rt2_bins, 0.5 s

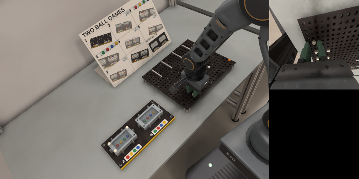R 92 -324 34, 0 0 -100, 16 -99 0, 22. Base. Camera 459 50 751, -19 -59 -78, -83 52 -19

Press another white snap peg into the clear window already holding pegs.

0 128 128 121 128 128 128 195 128 128 128
